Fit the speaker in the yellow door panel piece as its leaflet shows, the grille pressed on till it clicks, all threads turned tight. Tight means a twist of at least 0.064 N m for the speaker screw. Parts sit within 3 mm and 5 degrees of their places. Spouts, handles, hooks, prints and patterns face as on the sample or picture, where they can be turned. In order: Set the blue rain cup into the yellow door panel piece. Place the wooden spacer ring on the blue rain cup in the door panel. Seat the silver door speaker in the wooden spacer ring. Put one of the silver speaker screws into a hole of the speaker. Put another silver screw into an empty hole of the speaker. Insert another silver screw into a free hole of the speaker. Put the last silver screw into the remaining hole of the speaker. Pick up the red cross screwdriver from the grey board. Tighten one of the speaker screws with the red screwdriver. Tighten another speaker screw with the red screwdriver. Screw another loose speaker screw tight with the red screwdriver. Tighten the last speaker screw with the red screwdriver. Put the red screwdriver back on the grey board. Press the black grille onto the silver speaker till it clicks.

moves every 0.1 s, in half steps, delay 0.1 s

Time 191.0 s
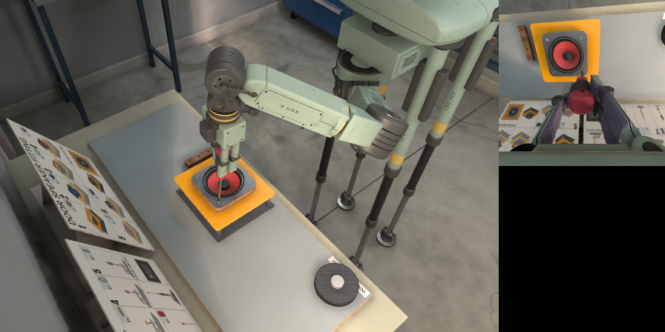C549 R483669404493600503550506414029e566652409

hold
hold
R499492502504460501500
R500484500510418501500
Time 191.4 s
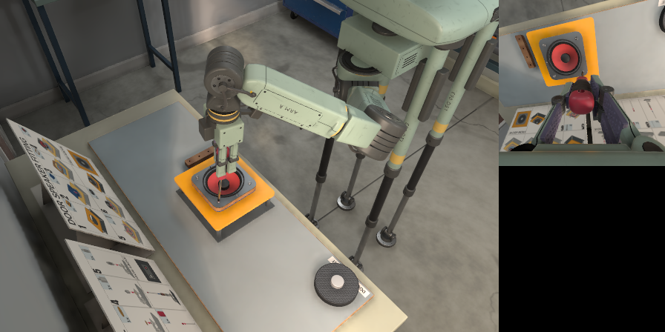C549 R482669404494600503547506412029e565652409

R500484500511390502500
R503494500511382502500e528470511
R500498500513376501500
R500500500514378502500
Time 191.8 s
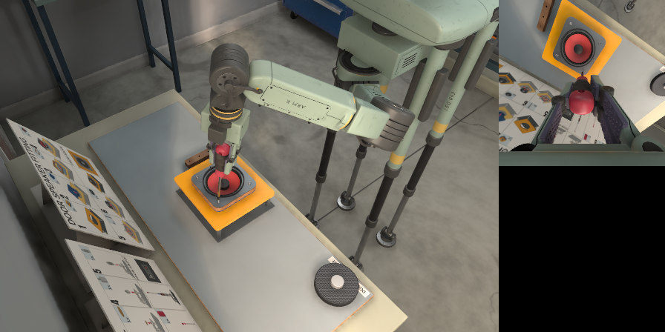C549 R483667404489599504595511472029e569648411

R500500500514376502500
R503500500513374501500e522486508
R502498501513374501500e511500499
R500500500513376501500e508506497
